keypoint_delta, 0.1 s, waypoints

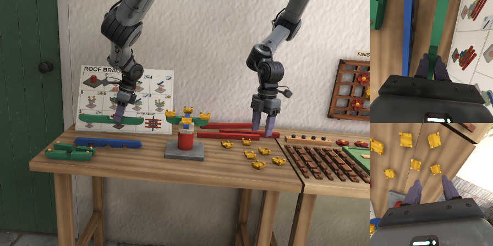R 301 366 1075, 0 100 0, 54 0 -84, 53. L -245 414 1247, -26 97 0, 0 0 100, 19. Base. Camera 508, 2 32 95, 100 -7 0

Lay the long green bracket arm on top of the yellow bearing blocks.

R500499500500500500500501500 L537440494501500481502499518 B500500500
